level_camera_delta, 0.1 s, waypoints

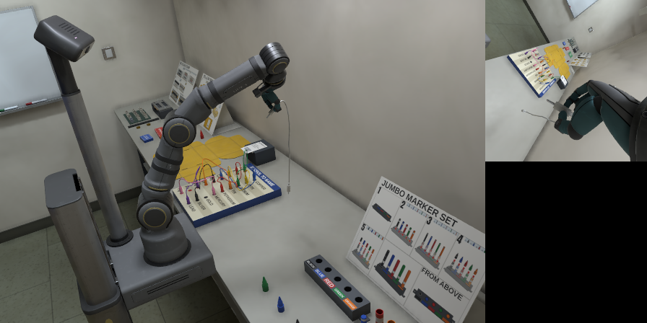R 33 460 1220, 24 97 10, -40 0 91, 3, tips 15 28 90, 16 48 91, 6 38 52. Base. Camera 981, -6 45 89, 99 14 0

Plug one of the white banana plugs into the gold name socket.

R501500499501500501497t501506497i501494496m500500501 B504533499
